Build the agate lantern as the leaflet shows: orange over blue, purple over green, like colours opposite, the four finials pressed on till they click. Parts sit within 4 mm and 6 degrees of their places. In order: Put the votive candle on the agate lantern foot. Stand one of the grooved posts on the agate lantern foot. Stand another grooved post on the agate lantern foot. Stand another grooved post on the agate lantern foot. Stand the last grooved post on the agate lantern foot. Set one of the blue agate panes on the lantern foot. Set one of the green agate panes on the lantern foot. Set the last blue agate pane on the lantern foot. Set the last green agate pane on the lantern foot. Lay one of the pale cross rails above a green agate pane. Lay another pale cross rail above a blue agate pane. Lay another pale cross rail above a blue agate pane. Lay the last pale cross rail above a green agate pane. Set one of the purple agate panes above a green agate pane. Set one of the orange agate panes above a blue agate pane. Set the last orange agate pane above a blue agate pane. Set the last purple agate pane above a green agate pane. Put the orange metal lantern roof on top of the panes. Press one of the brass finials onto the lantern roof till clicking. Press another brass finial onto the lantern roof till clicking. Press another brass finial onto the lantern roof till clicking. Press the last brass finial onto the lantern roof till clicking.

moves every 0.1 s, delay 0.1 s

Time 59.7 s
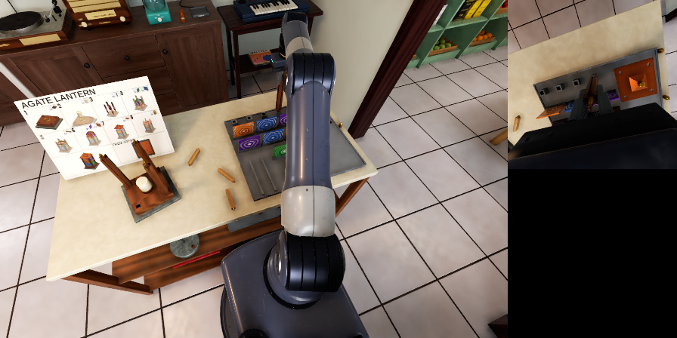C556 R524642449494599515594500534019e526572356

R500481499
R501489499
R501495499
hold
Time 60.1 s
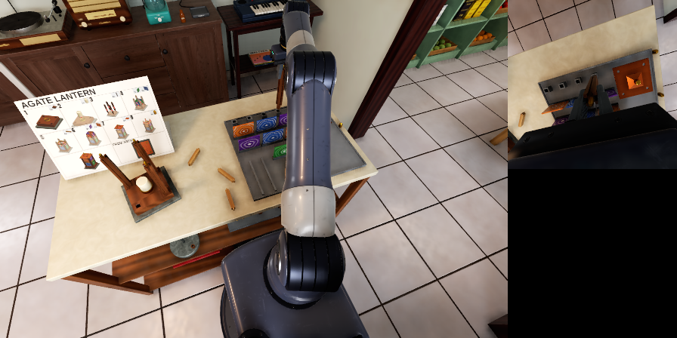C556 R524636450494599515594500534019e526571356

R500499499
hold
R499498498
R495493495
R490486490
R479480479500499500500
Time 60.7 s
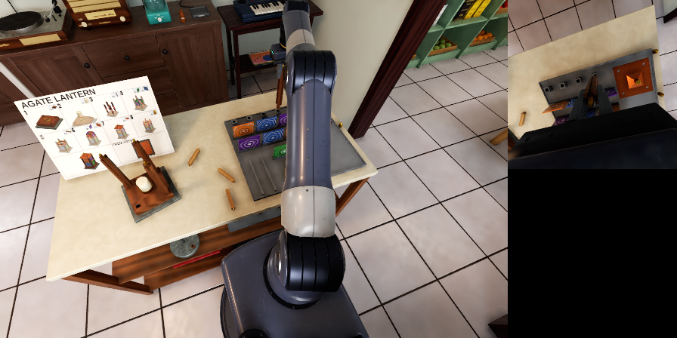C556 R523635449494599515594501534019e525570355

R468478469500498500500
R462478464500498500500
R461480462500498500500
R461482462500497500500
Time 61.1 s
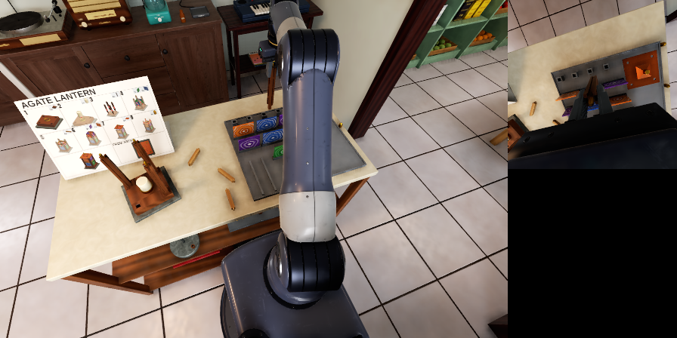C556 R511626437494599516593500536019e520554345

R461482462
R461481463499498500500
R461481462499497500500
R461482462500497500500
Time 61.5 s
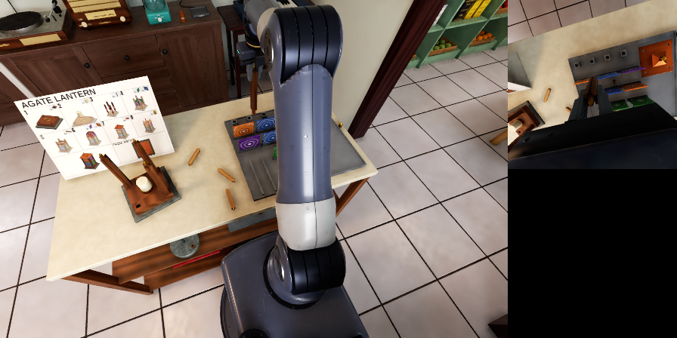C556 R494618421494599516592500539019e513542331

R462482462500498501500
R461482462500498501500
R461482462499498500500
R461482463499497500500
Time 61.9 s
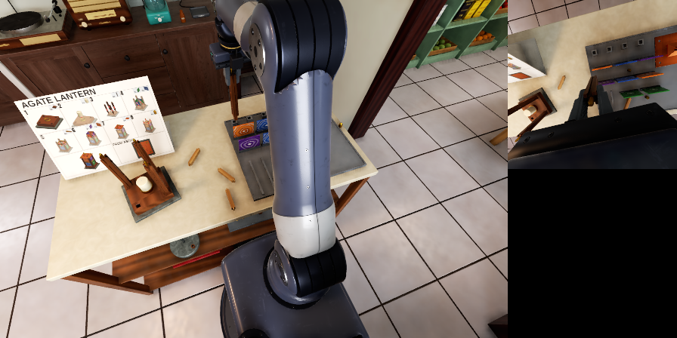C556 R477611405493598516591500542019e509534318

R461482463
R461481462500498501500
R462482463500497501500
R461482462500497500500
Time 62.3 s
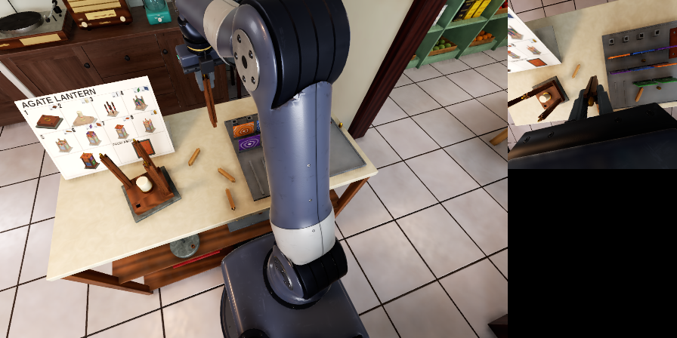C556 R460603389493599515589500545019e506530308

R461482462500498500500
R462482463500498501500
R461482463499497501500
R462482463499497500500
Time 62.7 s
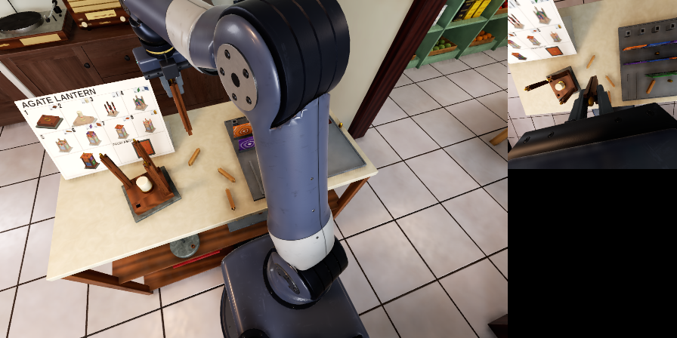C556 R443596373492598516588499548019e503528300

R461482462500498500500
R461482463500498501500
R461482463500497501500
R462484463
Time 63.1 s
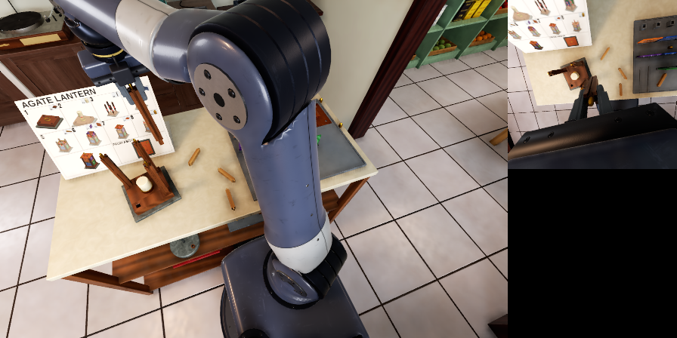C556 R426588357491598515586500551019e498528296

R461488462499498500500
R463502464499497500500
R467518468
R474534474500498501500
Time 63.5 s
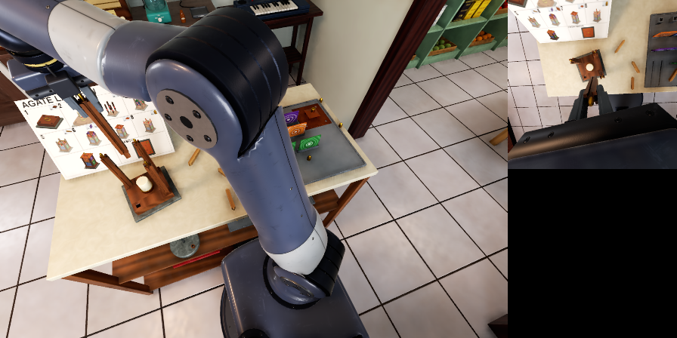C556 R409585341491599514584499555019e490531293

R480546481
R488552488
R492554491
R495555494
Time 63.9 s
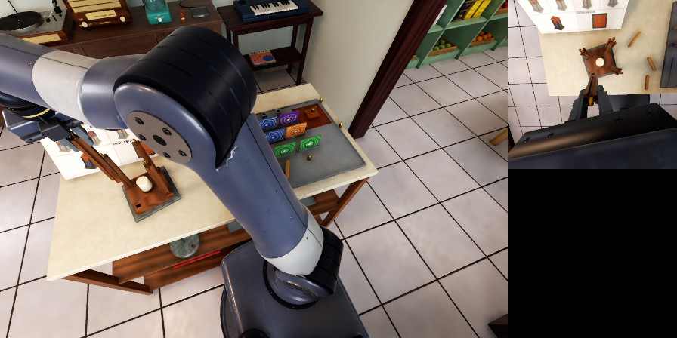C556 R400603332491599514583500556019e483533292

R497552497
R500546498500499500500
R501537499
R501527499
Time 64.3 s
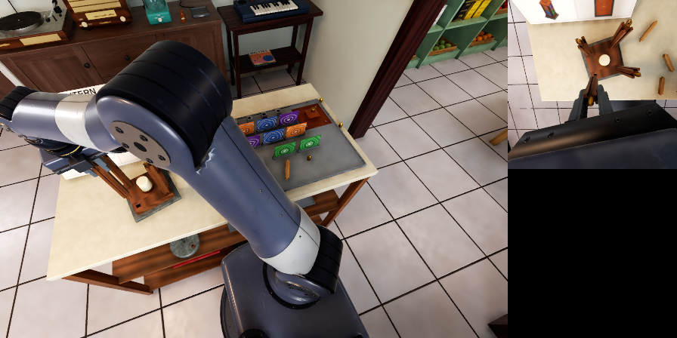C556 R398626330491599514583500556019e477537293

R501518500
R501507500
hold
hold
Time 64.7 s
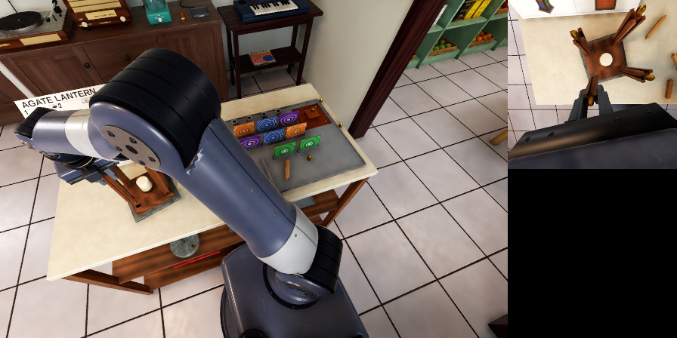C556 R398634330491599514582500557019e475539294

hold
hold
R502499500
R503500500
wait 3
